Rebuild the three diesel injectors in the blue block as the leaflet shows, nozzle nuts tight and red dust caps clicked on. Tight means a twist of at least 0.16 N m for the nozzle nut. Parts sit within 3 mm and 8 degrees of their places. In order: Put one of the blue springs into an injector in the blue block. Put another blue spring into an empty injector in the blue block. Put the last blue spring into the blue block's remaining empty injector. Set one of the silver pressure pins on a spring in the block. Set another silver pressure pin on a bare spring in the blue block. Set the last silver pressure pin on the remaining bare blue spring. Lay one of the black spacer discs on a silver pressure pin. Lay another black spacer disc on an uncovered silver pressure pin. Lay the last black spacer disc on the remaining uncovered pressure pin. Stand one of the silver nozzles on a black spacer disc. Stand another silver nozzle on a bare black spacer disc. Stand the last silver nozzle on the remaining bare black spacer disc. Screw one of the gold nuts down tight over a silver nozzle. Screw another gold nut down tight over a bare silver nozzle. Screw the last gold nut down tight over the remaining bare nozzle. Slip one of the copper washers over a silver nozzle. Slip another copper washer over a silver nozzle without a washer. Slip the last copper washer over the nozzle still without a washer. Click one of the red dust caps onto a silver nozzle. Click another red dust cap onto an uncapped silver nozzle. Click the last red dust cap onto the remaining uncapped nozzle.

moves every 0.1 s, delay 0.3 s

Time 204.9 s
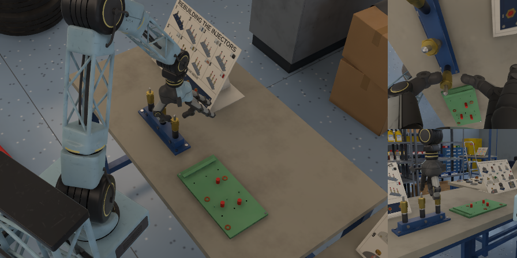C548 R487829560503600500596497526037t500468659i530625657m500528660r470623658e443671498

R502500474t500500501
R500500475
R506499485500498500500m500496499
R515499498500496500500m500496499
R512500513499496500500m500499500
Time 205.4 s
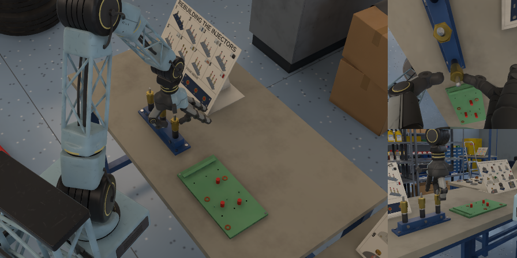C548 R483830550503600501596496526039t500470658i530625657m500532661r470623658e442668493

R500501520
R494500516
Rt500500499
hold
R500500500
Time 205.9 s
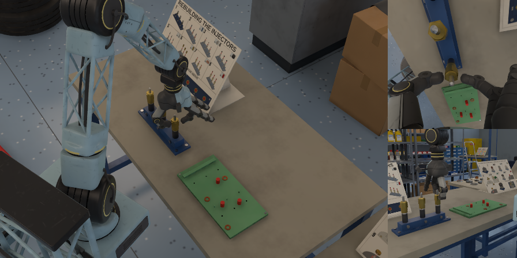C548 R485830553503600500595497531035t500470659i530625657m500528660r470623658e443669494

hold
hold
hold
Rt500503500m500496500r500501499
R500500500500501500500t500505500m500495500
Rm500495500
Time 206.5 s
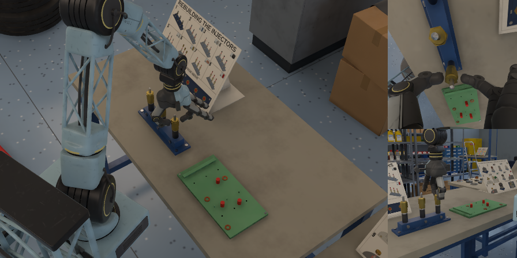C548 R485829554503600500595497531034t500470658i530625657m500528660r470623658e443669495

R500500500500501500500t500504500m500495500r500502498
Rt500498500m500495500
Rm500495500
Rt500502499i500498502m500496498r500502498
R500500500500502500500t500506497i500494505m500492495r500498501
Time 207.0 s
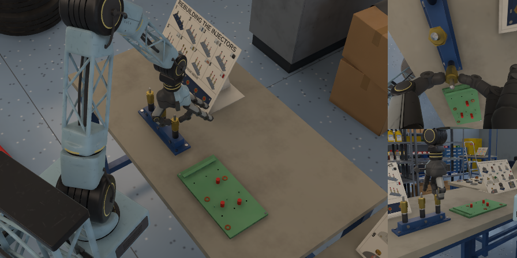C548 R485829554504600500595497530024t500474658i530625657m500522660r470622659e443669495

R500500500500512500500t500509496i500493506m500488493r500494505
R500500500500522500500i500492506r500493506
R500500499500527500500t500509497i500492506m500487494r500494504
R500499499500528500500i500492506r500495503
R500499499500525500500i500492505r500495503
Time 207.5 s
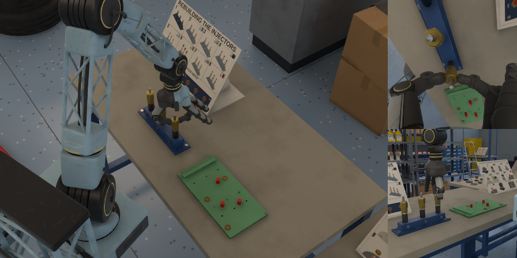C548 R485830554503600500598497519022t500474657i530619662m500519659r470615665e442669495

R500500499500521499500i500492505r500492505
R500500500500514499500i500492505r500492505
R500500500500508500500i500492505
R500500500i500492504r500496502
hold
